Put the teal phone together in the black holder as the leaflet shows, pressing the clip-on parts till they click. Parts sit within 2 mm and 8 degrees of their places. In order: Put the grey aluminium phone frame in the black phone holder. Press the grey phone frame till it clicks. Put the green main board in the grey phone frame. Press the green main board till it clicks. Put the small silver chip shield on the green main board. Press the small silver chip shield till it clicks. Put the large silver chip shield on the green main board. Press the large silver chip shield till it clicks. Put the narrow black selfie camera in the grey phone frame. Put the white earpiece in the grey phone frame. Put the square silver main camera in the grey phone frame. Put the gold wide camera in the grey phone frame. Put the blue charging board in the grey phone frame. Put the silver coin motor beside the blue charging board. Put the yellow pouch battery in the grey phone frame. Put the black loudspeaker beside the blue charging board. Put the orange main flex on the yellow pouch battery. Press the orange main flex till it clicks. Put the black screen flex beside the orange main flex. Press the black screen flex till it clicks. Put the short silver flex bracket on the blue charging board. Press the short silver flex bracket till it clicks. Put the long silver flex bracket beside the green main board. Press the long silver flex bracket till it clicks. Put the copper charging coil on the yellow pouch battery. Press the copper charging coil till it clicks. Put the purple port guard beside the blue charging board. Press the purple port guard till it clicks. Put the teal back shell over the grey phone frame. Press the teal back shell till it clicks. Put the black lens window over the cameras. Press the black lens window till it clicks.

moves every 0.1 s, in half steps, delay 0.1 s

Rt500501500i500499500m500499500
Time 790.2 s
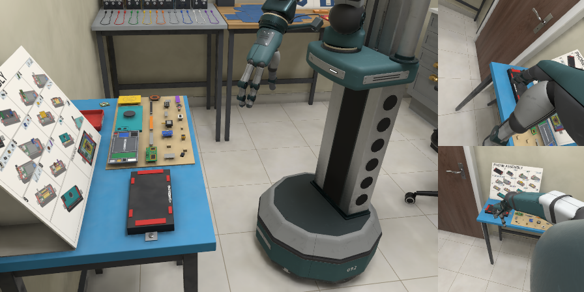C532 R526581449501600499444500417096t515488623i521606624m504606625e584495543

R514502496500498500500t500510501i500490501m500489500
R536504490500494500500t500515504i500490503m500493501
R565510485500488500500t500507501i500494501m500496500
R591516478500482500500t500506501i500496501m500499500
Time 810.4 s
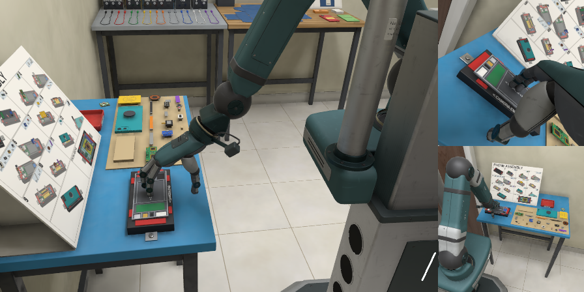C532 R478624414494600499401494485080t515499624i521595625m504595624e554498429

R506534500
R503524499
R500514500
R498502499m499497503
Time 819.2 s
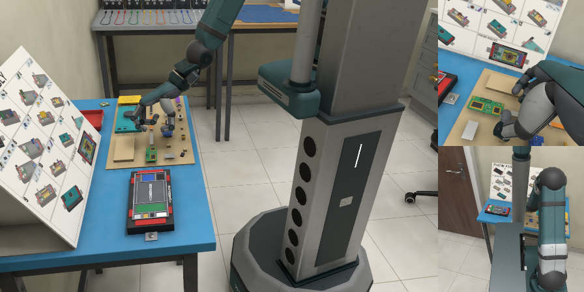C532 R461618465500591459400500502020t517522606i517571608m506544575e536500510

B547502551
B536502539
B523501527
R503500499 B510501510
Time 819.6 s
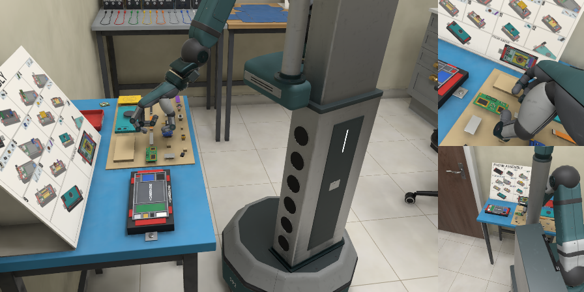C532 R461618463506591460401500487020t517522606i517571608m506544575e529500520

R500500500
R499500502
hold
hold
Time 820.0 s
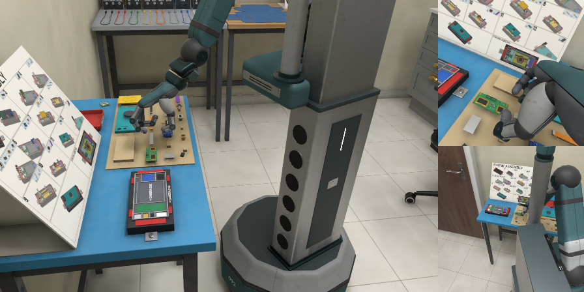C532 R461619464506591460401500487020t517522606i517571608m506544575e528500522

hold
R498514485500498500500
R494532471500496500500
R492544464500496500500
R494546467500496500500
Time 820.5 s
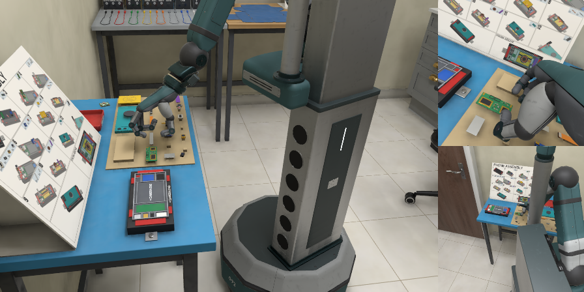C532 R461622461506592460401500485020t517522606i517571608m506544575e526503519

R498536480
R500524492
R500510500
hold
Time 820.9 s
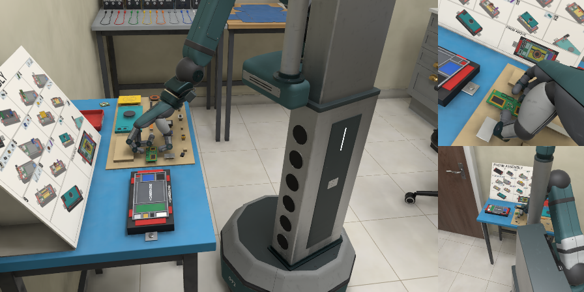C532 R460629456507591460401501483020t517522606i517571608m506544575e522509514

hold
Rt500505500i500495500
hold
Ri501495500
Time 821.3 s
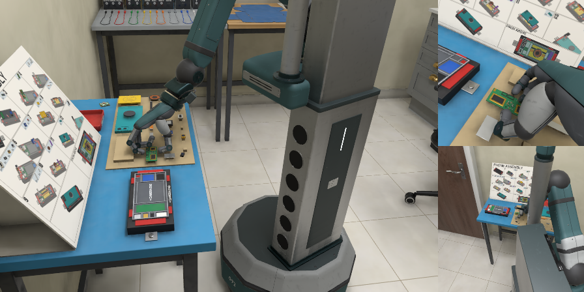C532 R460630456507591460401501484017t517524606i517569608m506544575e521509514

R500500500t500502500i501495500
Ri501495500
Rt500498500i500499500
Rt500500499i500499498m500500498
Rm500500497
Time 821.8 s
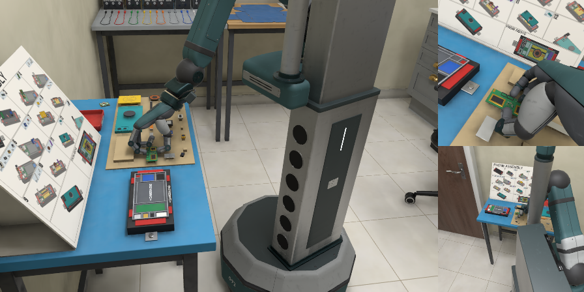C532 R460630456507591460401501484013t517526607i518565608m506544575e521509514

Rt500502499i500497499m500500497
Rt500502500m500500497
Rm500500497
Rm500500497
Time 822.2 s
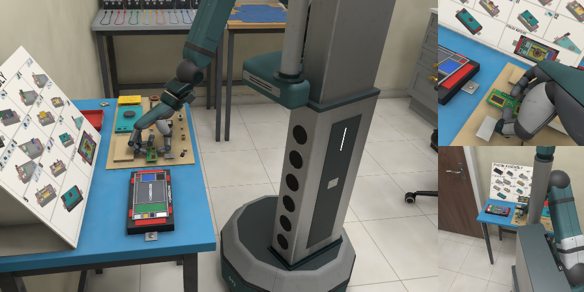C532 R460630456507591460401501484013t517526606i517565608m506544571e521509514

hold
R500498500
R499480502
R495462511500502500500
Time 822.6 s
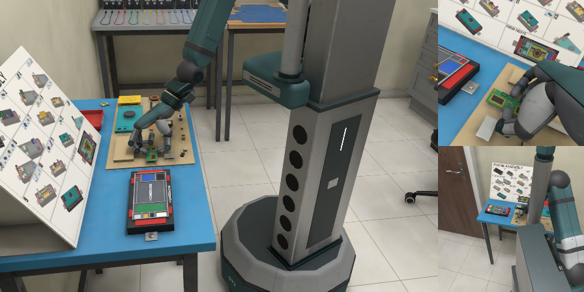C532 R460630456507591460401501484013t517526607i517565608m506544568e522509514

R482466545500508500500
R469480580500516500500
R458492602500522500500
R455496612500524500500
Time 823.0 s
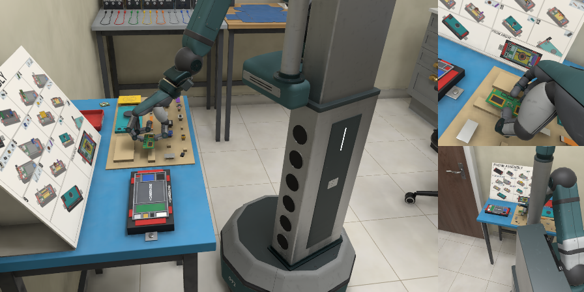C532 R456624465505591460401500490013t517526607i517565608m506544568e523504520

R454496615500524500500
R453498619502524501500
R451498619502526501500
R452498621500526500500
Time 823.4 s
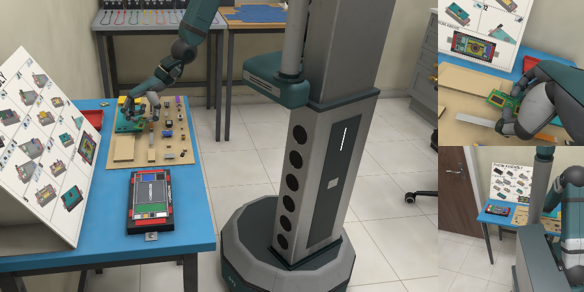C532 R447623488497591460400500507013t517526607i517565608m506544568e520502530

R452496621500526500500
R452496621502526501500
R452498621502526501500
R452498621502526501500
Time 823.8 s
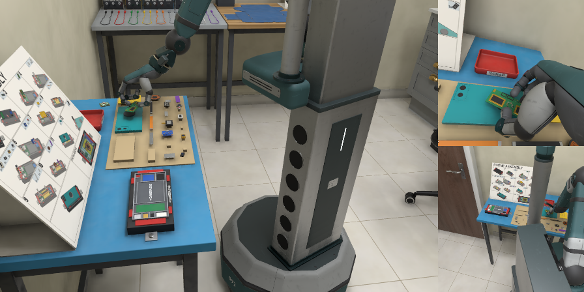C532 R437622512490591461403501526013t517526607i517565608m506544568e518502540

R453498619502524501500
R456498616502522501500
R463498598500520500500
R472498575500514500500
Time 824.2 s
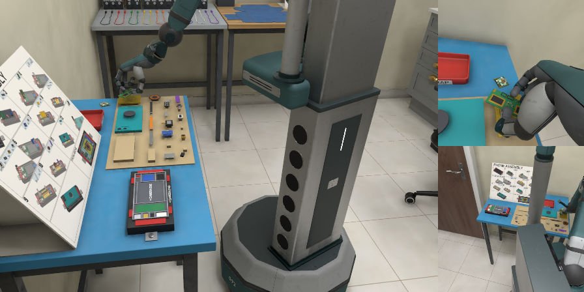C532 R427622536483592463409501542013t517526607i517565608m506544568e514503549

R484498543502508501500
hold
hold
hold
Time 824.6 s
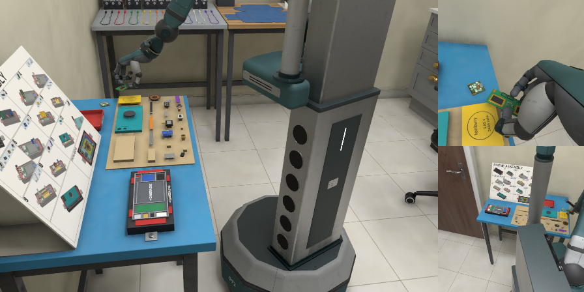C532 R423622546481592464412501548013t517526607i517565608m506544568e513504553

hold
R499500502
hold
R499500502
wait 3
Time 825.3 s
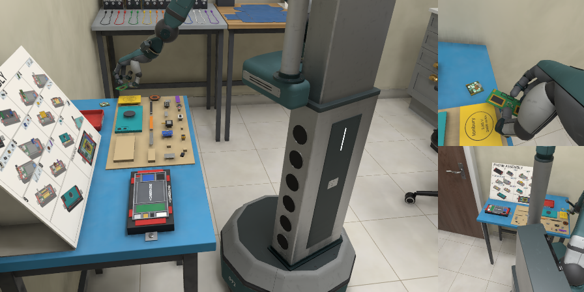C532 R423622547481592465413500548013t517526607i517565608m506544568e513504554

B498500497
B491500492
B481500486
B471500482
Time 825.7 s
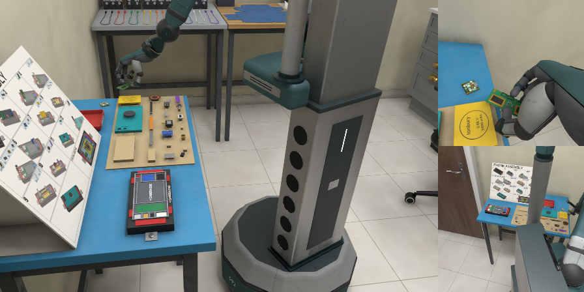C532 R425622549480592465414501551013t517526607i517565608m506544568e514504554

R501498496 B462500478
R500498500 B454501470
B446501463
B440501458
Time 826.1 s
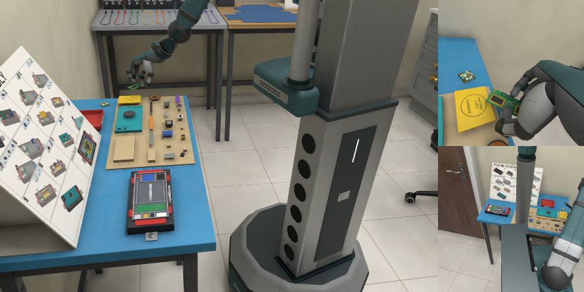C532 R435622550477592467419500559013t517526607i517565608m506544568e523504546

B435501453
R502500501 B432502448
B431502445
B431502445
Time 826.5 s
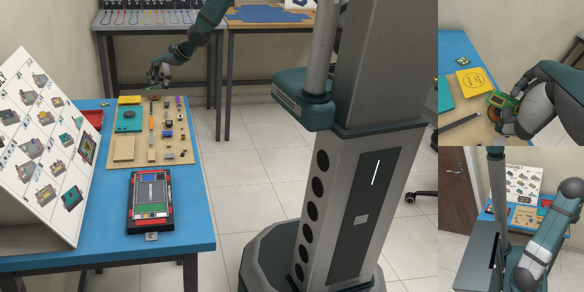C532 R451621546472592471429500570013t517526607i517565608m506544568e537504530

B432502445
B436502447
B440502449
B446502454
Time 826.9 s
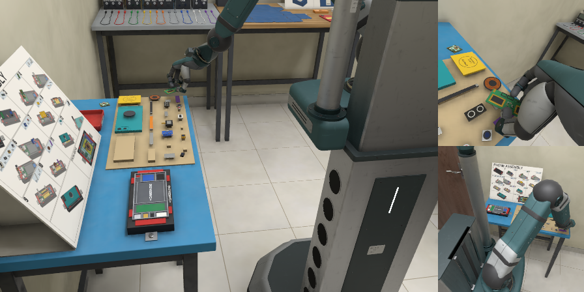C532 R467621541468592476441500581013t517526607i517565608m506544568e550504512

B453501460
B461501468
B470500475
R499500502 B480500483
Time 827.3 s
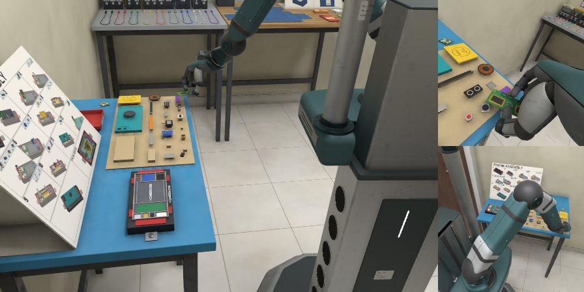C532 R478621537465592480450500587013t517526607i517565608m506544568e557504497

R498500499 B490500491
B496500496
B494500497
R500500500 B488500495
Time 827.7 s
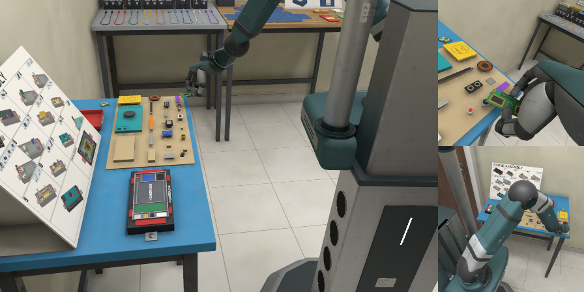C532 R479622535465592480452500588013t517526607i517565608m506544568e559504493

B481500494
B475500494
B469500492
B464500491
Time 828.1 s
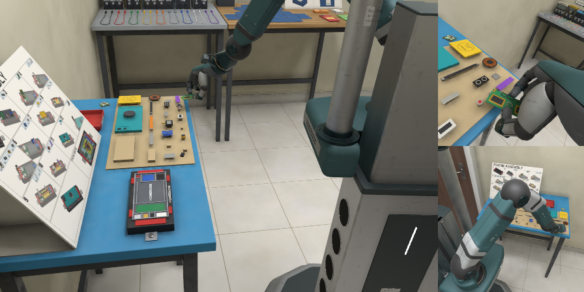C532 R481622529465592481453500588013t517526607i517565608m506544568e560504486

B458500489
B453500488
B448501486
B444501485
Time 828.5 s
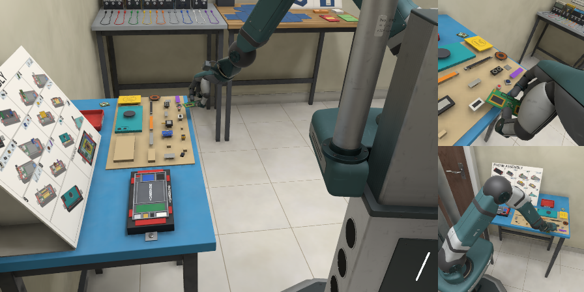C532 R484622514464592482456500590013t517526607i517565608m506544568e561504471

B440501485
B436501485
B432501483
B430501482
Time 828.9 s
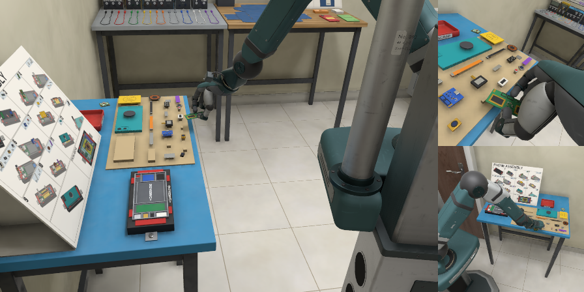C532 R487622494463592484461500592013t517526607i517565608m506544568e562504448

B429501481
B427501481
B425501481
B424501480
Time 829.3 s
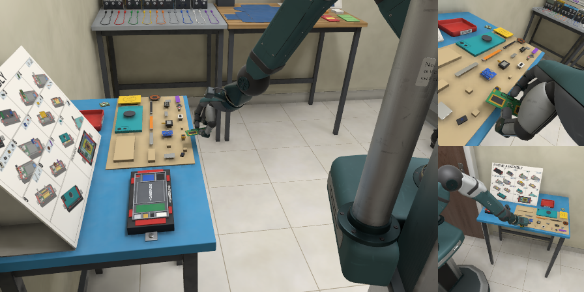C532 R489622470462592486466500594013t517526607i517565608m506544568e562504420

R502500501 B425502480
B425502480
R500500500 B426501482
B427501483
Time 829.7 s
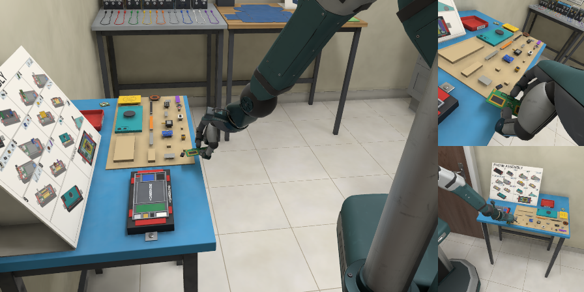C532 R491622445462592488471500596013t517526607i517565608m506544568e560504391

R498500499 B428501481
B431501482
B434501483
B438501484
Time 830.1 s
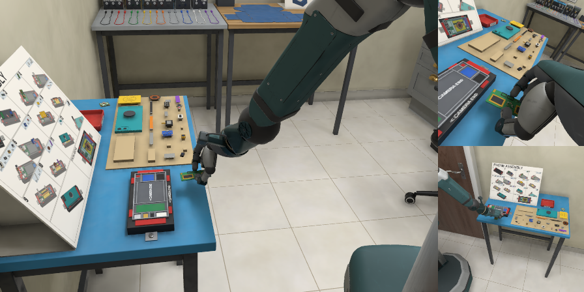C532 R490622421461592490476500597013t517526607i517565608m506544568e556504363

B441501485
B445501486
B450501487
B455501489
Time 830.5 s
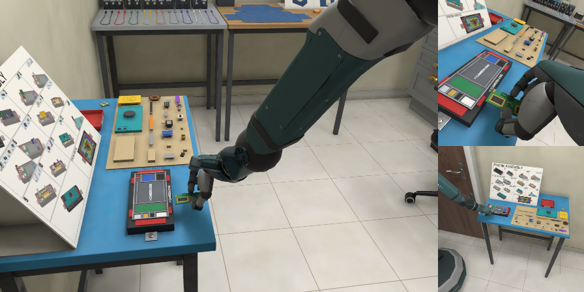C532 R489621402461592492481500598013t517526607i517565608m506544568e552504340

B460501490
B465501492
B471500494
B477500496
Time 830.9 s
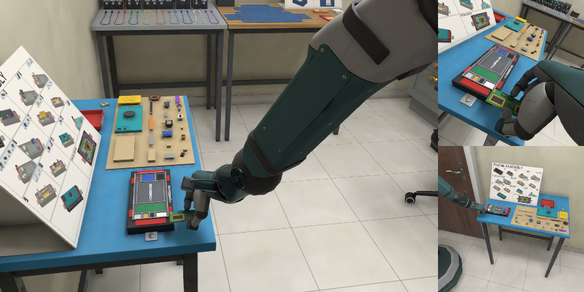C532 R488622389460592493484500599013t517526607i517565608m506544568e549504324

B483500496
B489500496
hold
hold
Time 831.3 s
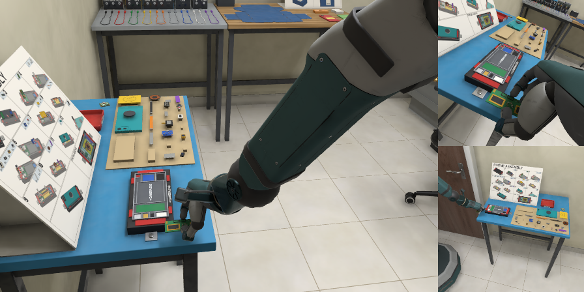C532 R487621383460592494485500599013t517526607i517565608m506544568e547504317

hold
hold
hold
R485500514500500500500
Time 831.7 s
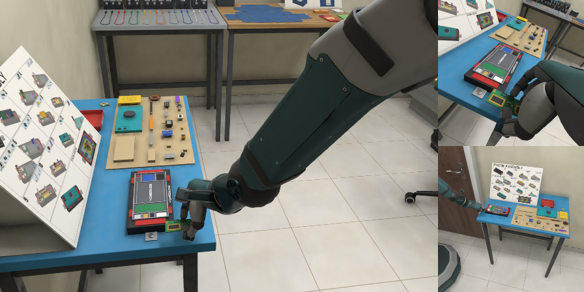C532 R487622384460592494485500599013t517526607i517565608m506544568e547504317

R467500532500498500500
R447500549
R435498561500498500500
R438498558
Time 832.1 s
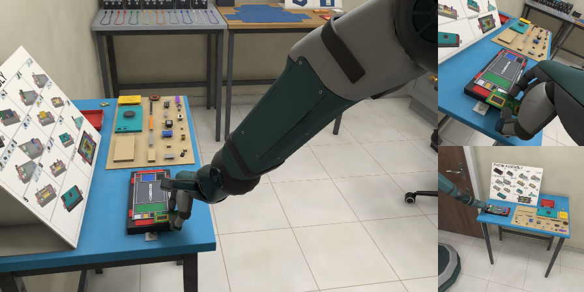C532 R479622391461592493484501599013t517526607i517565608m506544568e544508320

R450500547502498501500
R473500527
R489498507
R498498499
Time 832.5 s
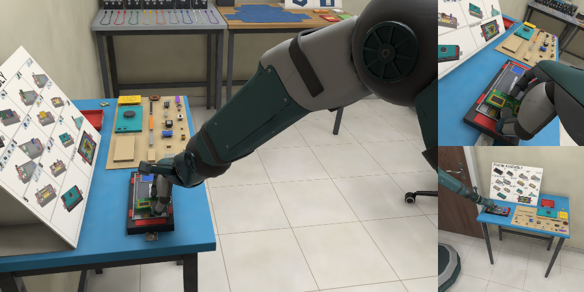C532 R470622400461592493482501598013t517526607i517565608m506544568e540516324

hold
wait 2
R501498498500500500500
hold
hold
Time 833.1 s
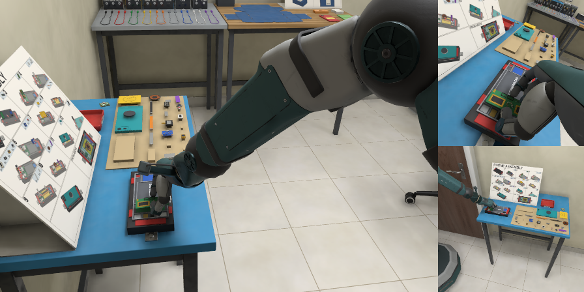C532 R470621399460592493482500598013t517526607i517565608m506544568e540516324

hold
R494510506
R490520514
R492522512499502502500
R498514506
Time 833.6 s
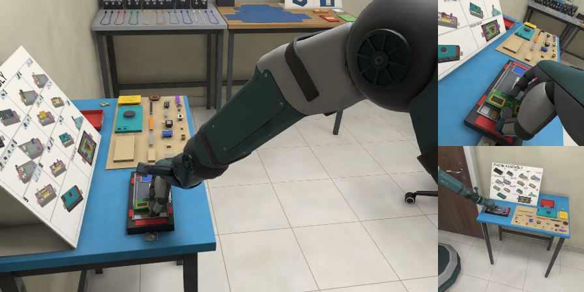C532 R469624401461592493482500598013t517526607i517565608m506544568e539518325

R502506501
hold
hold
R498500499
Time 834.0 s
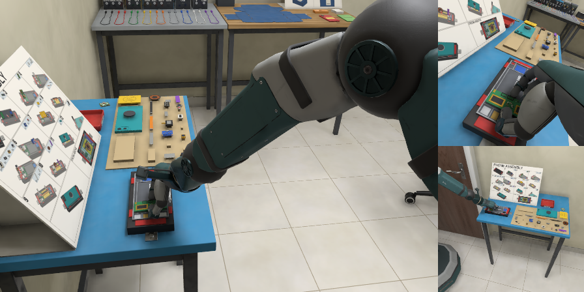C532 R468626402460591493483500599013t517526607i517565608m506544568e538520326

hold
R500504500
R502506501
hold
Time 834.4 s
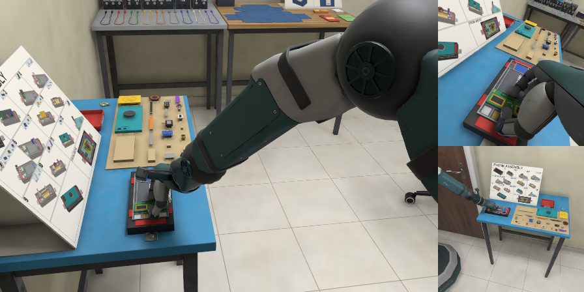C532 R468626402460591493483500599013t517526607i517565608m506544568e538520326

R500502500
hold
hold
Ri500498500
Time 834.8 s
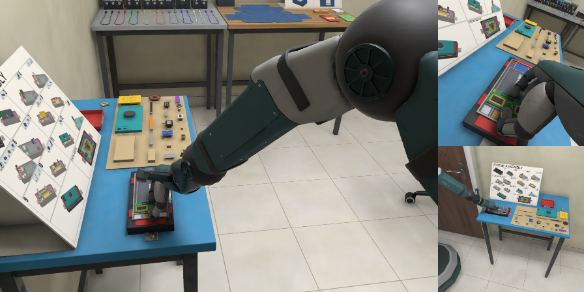C532 R468627402460591493483500599013t517526607i517565608m506544568e538520327

Rt500501500i500499500
Rt500499500i500501500
Rt500496500i500503499
Rt499495500i499505499
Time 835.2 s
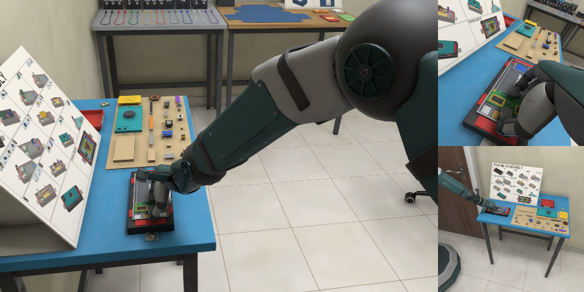C532 R468627402460591493483500599013t517526607i517565608m506544568e538520327

Rt499498500i499505500m500500502
Rm500500504
Ri500501500m500500505
hold
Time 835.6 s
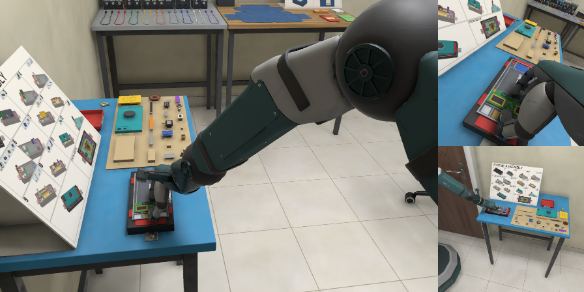C532 R468627402460591493483500599019t516523607i517571608m506544571e538520327

hold
R500494500m500500501
R500488500501496496500t501505499i500495500
R500488500507484485500
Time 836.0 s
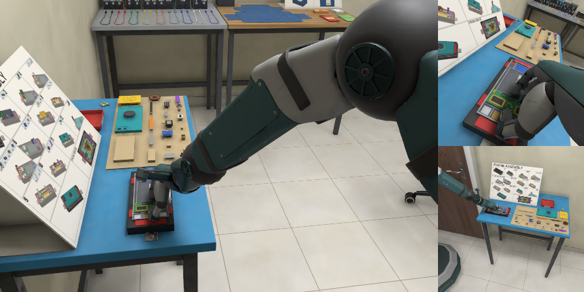C532 R468626402460591493483500599019t516523607i517570608m506544574e538520327

R500492500512470476500i501495500
R500496500513462471500i501495500
R500498500514460469500t500501500i500495500
R498496499513460471500t500502500i500495500
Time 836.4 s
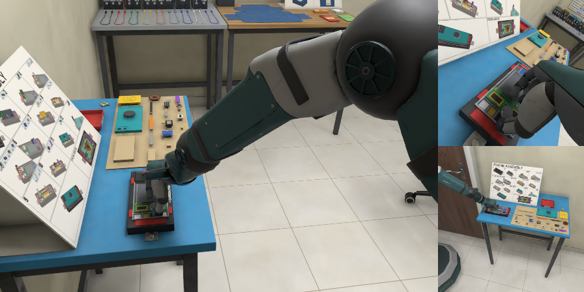C532 R469625402479597494461498592010t517528606i518564608m506544574e538520326

R498496499513462473500t500503500i500495500
R500498500511468478500t501504500i501495500
R500498500507476483500t501504500i501495500
Rt500504500i500495500
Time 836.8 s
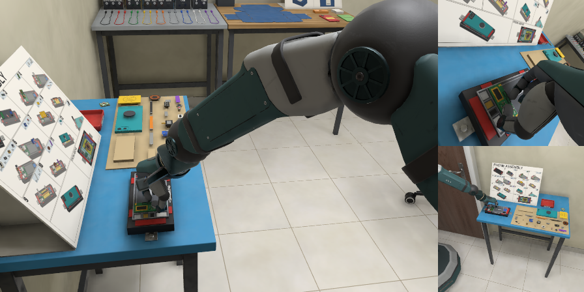C532 R470624402498600499439499579004t518532606i518558608m506543574e537521326

R500500500501496498500t500503500i501495500
R501508498t500503500i501495500
R501516498t500503500
R503518499t500501499i500498498
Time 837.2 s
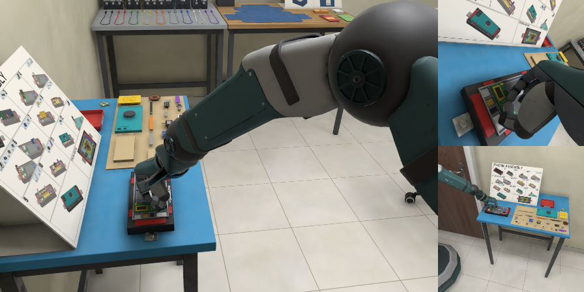C532 R470625402501600500436500577000t518536606i520552608m506543574e536522326

R503516499t501506497i501494496m500500498
R505518497t501511495i502490494m500500497
R504522499t501513493i502488493m500500497
R505524497m500500497
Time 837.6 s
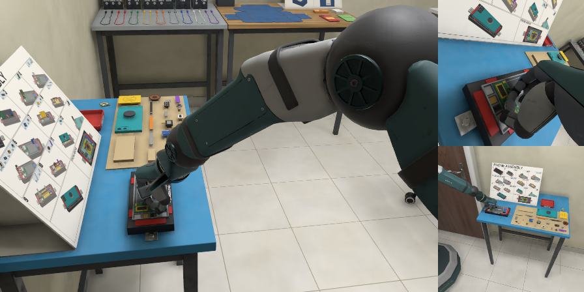C532 R470627402500600501436499577000t518538605i520549606m506544572e536523327

R506524500t502513494m500500497
Rm500500497
Rm500500497
R504516499m500500497
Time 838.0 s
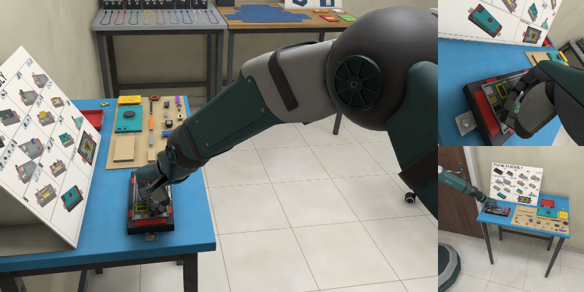C532 R470627402499600501436499577000t518539605i520549606m506544568e536523327

R502506501497500497500m500500497
R502498501t502513493m500500497
R501490503
R499490502t502513492m500501498
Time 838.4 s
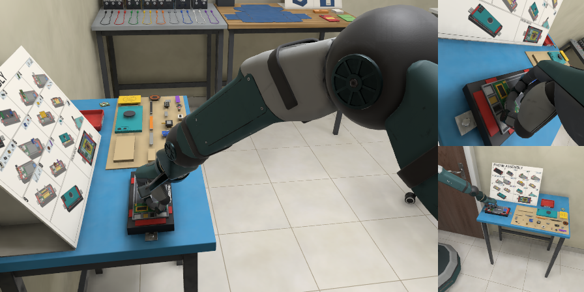C532 R470627402500600500436500577000t518539606i520549607m506544564e536522327

Rt502512493i502490493
Rt502513492i502489492m500501499
hold
R500498500
R500492500498508506500t501507496i501496496m500499502
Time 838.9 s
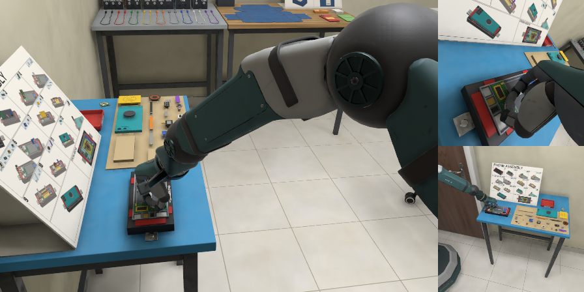C532 R470626402501600500436501577000t518539606i520549607m506545563e536522327

R501486496496516511500t500497500i499509500m500499506
R504484487492524519500t499489501i497518501m500497509
R506488475490530524500t499486502i496518502m500499508
R504492466489534528500m500500506
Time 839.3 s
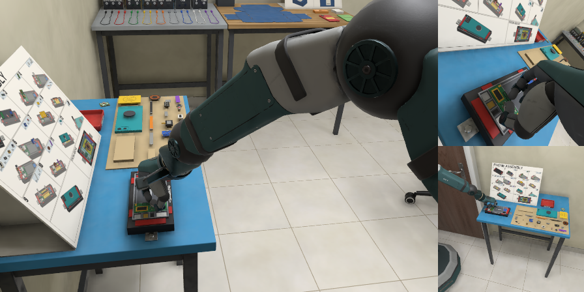C532 R470623400490599497447498585003t517533606i519561607m506542570e537519325

R506496460487534529500t500495500i499504500
R504498459484536531500
R504498459484534531500
R504498466487528527500
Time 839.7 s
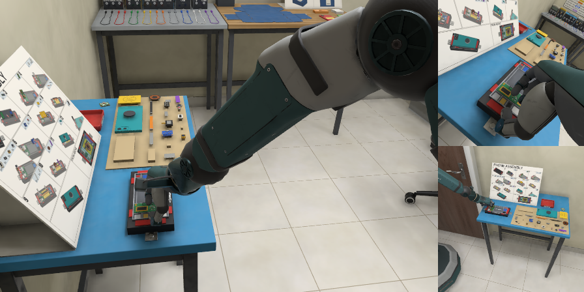C532 R470622392467594493472498596015t517526606i517568608m506543574e539513321

R505498476492520520500
R502500488495512511500
hold
hold
